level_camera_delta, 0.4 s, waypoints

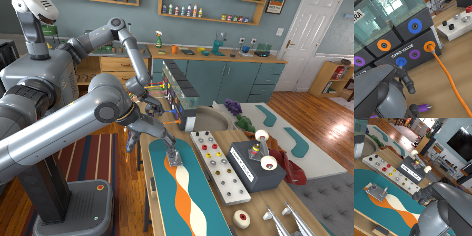R -35 395 407, 0 100 -1, 98 0 21, 96, tips 17 -13 122, 29 106 123, 6 107 125, -18 107 121. L -58 600 874, 4 100 -8, -89 0 -46, 9, tips 18 -28 107, 26 -65 109, 6 -44 75, -13 -40 67. Base. Camera 1570, 7 56 82, 99 -12 0

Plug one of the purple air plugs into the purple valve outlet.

R500500500501500500500t500500500 L500515495499497499501t500500500i500499500m500500499r500500500 B500500500
